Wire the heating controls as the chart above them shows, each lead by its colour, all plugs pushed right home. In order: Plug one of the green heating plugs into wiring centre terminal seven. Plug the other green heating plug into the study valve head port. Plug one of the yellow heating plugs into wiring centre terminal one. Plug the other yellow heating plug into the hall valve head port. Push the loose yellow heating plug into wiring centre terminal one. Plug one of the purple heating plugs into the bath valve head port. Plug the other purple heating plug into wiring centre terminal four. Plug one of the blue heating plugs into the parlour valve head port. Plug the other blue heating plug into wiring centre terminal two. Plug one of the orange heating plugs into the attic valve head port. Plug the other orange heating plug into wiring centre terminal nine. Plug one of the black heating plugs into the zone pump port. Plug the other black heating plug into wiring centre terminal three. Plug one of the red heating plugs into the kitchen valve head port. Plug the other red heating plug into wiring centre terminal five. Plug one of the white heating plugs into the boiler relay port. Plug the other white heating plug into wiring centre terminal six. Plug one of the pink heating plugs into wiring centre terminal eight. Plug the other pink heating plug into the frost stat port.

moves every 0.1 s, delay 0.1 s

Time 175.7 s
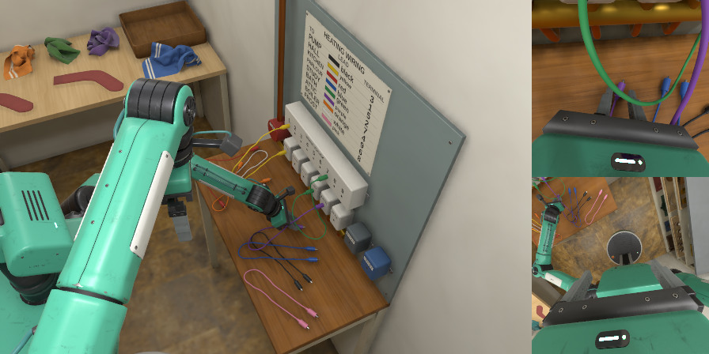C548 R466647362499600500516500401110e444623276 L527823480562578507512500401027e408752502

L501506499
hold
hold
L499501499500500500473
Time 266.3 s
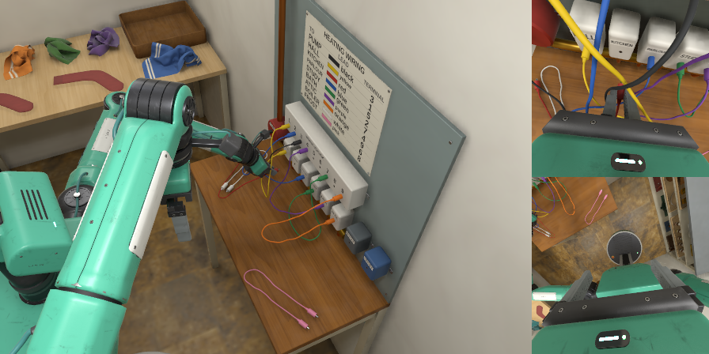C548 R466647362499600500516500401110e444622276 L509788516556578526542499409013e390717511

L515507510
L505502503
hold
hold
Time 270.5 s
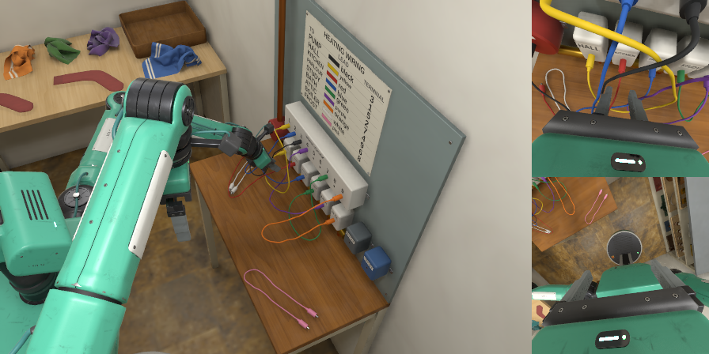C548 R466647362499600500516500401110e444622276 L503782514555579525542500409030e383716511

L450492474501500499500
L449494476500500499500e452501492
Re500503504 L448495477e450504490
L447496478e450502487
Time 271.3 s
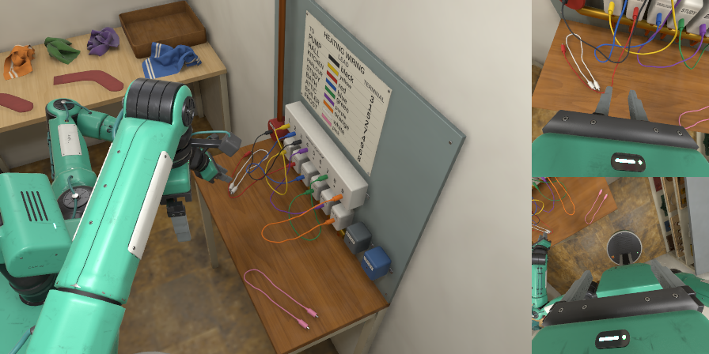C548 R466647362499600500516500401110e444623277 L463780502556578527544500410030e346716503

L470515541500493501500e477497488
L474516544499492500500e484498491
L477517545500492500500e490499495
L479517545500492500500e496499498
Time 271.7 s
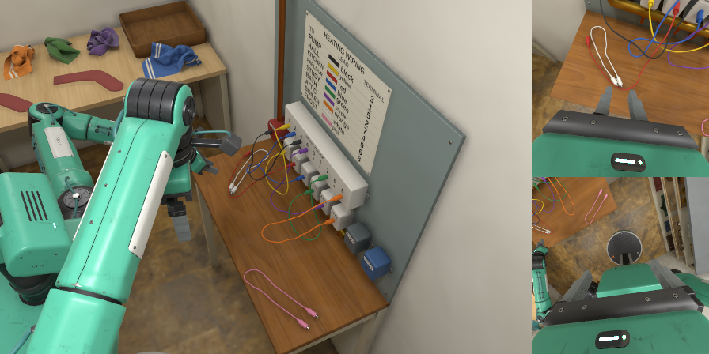C548 R466647362499600500516500401110e444623277 L451787519553578532553499415030e335715497

L486521544500492500500e506500504
L493526543500492500500e515503510
Re500501503 L503532540501492500500e526507515
L511534537501492500500e535508517
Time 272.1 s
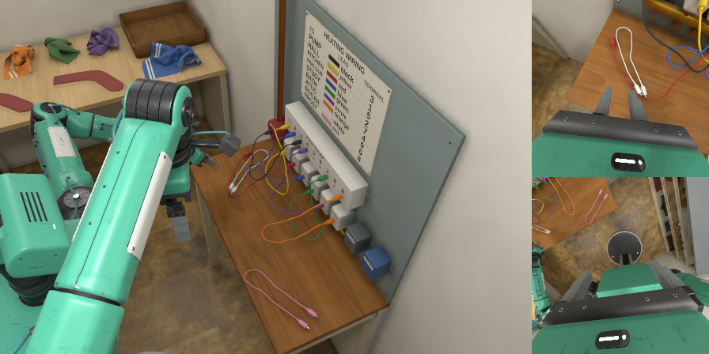C548 R466647362499600500516501401110e444623277 L447798538549579538562499422030e336715498

L519531534501493500500e542507519
L524527533501493500500
L529521531500494500500
L531514529500495500500
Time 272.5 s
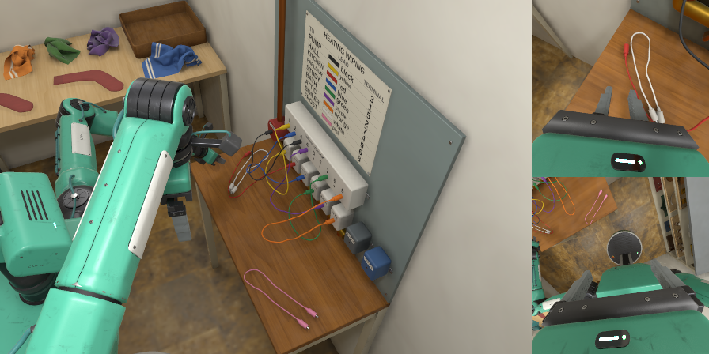C548 R466647362499600500516500401110e444623276 L457812554544579543570499429030e358718507

L533508527501496500500
L533505526501496500500
L531504524500497500500
L527502520500497500500
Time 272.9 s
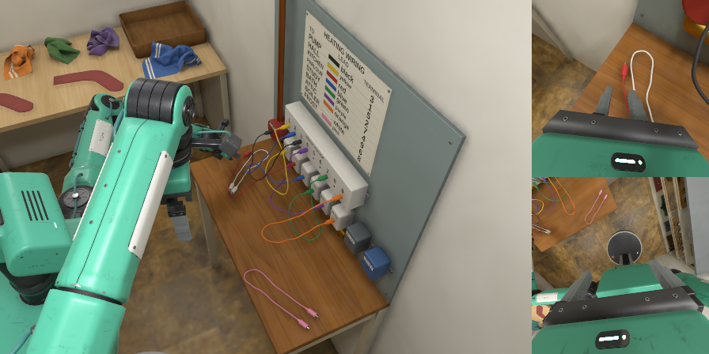C548 R466647362499600500516500401110e444623276 L471816566542579545574499433030e378718511

L516500512
L506498503
hold
hold
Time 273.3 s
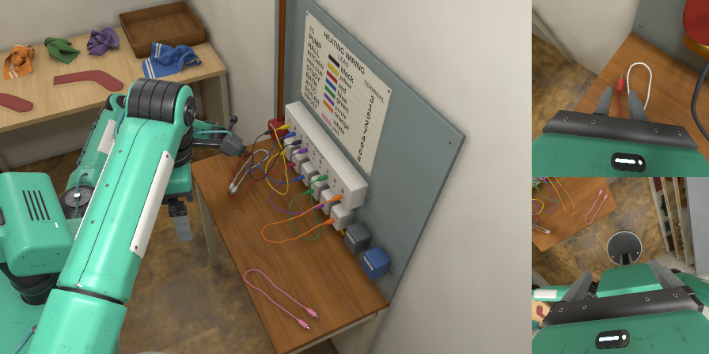C548 R466647362499600500516500401110e444623276 L475816569541579546575500434030e384719511

hold
hold
hold
hold
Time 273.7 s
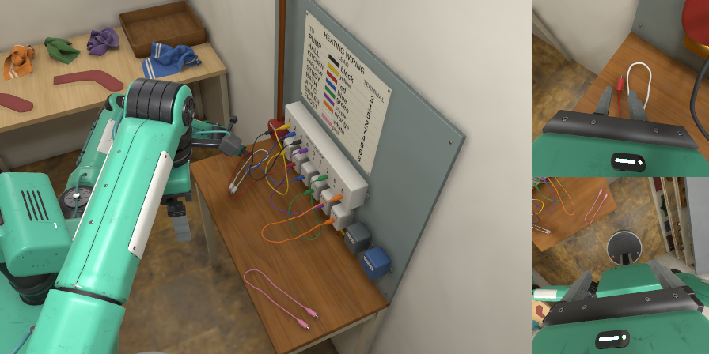C548 R466647362499600500516500401110e444623276 L475816569541579546575500434030e384719511

L502506503500501500490
L506514507
L507517507
L505515505e515511498
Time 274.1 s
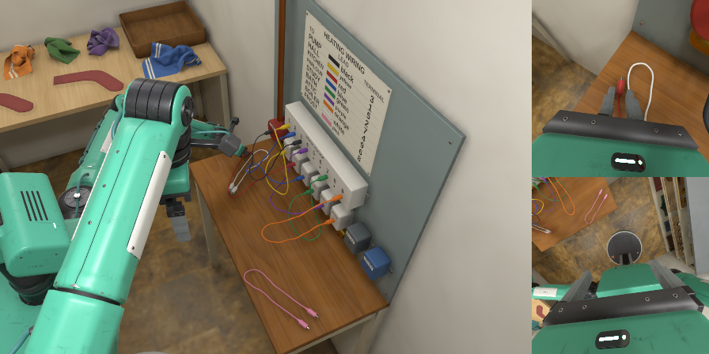C548 R466647362499600500516500401110e444623276 L477821572541579546574500433020e390720511

L502513502e512512499
L499511501e511508499
L501504500
hold
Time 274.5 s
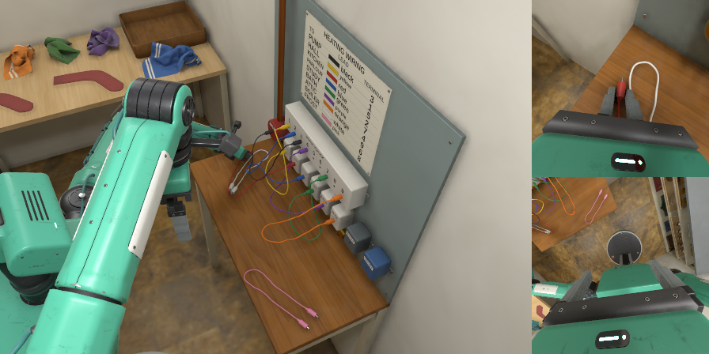C548 R466647362499600500516500401110e444623276 L478826573542579546575499433021e393723511

hold
hold
L500502499500500500480
hold
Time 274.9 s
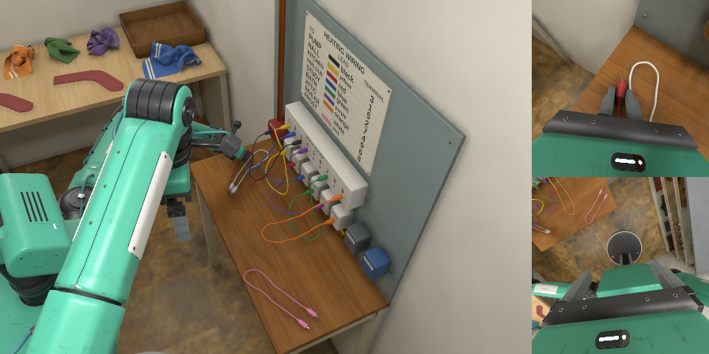C548 R466647362499600500516500401110e444623277 L478826573542579546575499433020e393723511

hold
hold
hold
hold
L493488493500502500500
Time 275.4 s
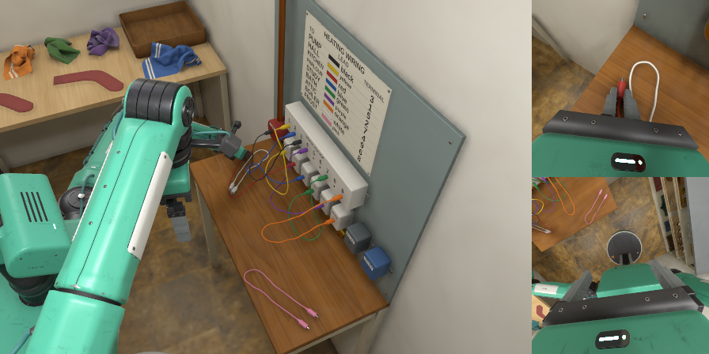C548 R466647362499600500516500401110e444623277 L478826573542579546575499433014e393723511

L484475485500503500500
L472468477500504500500
L465470469500506500500
L460474465500507500500
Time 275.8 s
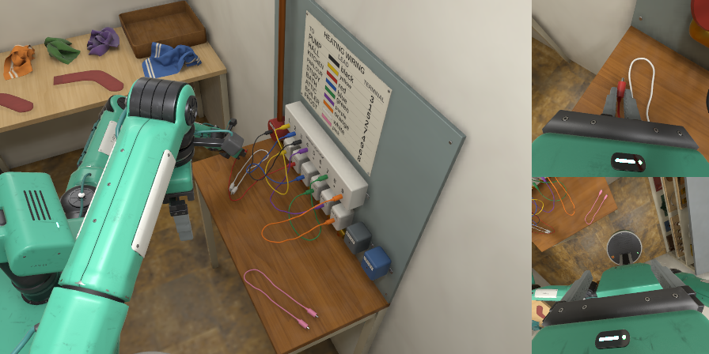C548 R466647362499600500516500401110e444623276 L470817566543579544571500430014e374718511

L460477464500507500500
L465475462500508500500
L471471460499509500500
L480466459499510500500e457492483
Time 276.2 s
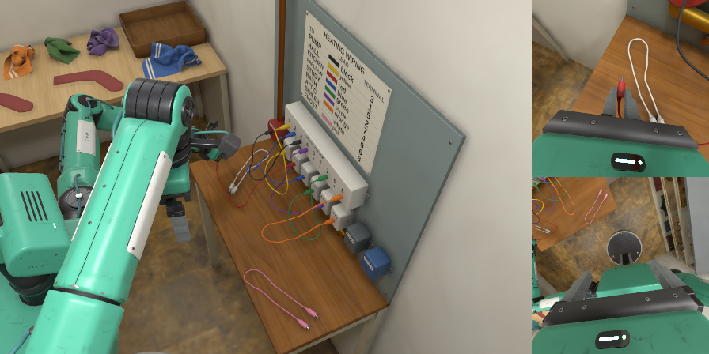C548 R466647362499600500516500401110e444623277 L456808553547578540565500424014e356715507

L487462458500511500500e463491483
L493459457500511500500e469492484
L496461457500511500500
L501463454499510500500
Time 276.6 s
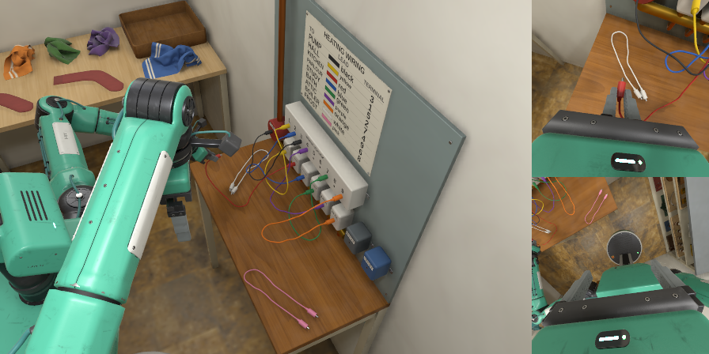C548 R466647362499600500516500401110e444623277 L450791534553579532551500414014e336711498

L506466452499508500500
L513472450500506500500e499501499
L520478449e509507506
L525482448e520508512
